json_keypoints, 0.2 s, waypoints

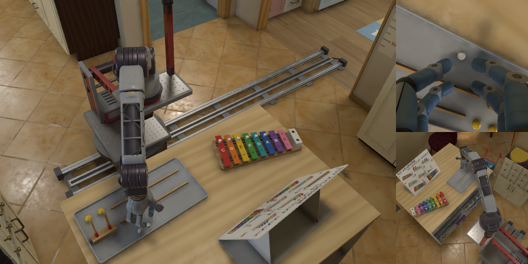R 911 -335 62, 1 0 -100, 49 -87 1, 25, tips 19 -20 146, 18 21 147, -18 20 146, -18 -20 147. Base. Camera 1509 -539 1204, -54 39 -75, 56 83 2
{"arm": {"points": [909.8, -335.0, 182.5, 900.0, -315.4, 62.3, 922.1, -354.6, 62.6], "thumb": [18.6, -20.5, 146.5], "index": [18.4, 20.5, 146.7], "middle": [-18.4, 20.5, 146.5], "ring": [-18.4, -20.2, 146.6]}, "base": [0.0, 0.0, 0.000]}

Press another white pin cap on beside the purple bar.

{"arm": {"points": [909.7, -334.6, 176.5, 901.2, -317.6, 56.3, 920.9, -352.4, 56.6], "thumb": [18.6, -18.4, 145.5], "index": [18.4, 16.5, 145.7], "middle": [-18.4, 17.5, 145.5], "ring": [-18.4, -16.2, 145.6]}, "base": [0.0, -0.6, 0.000]}
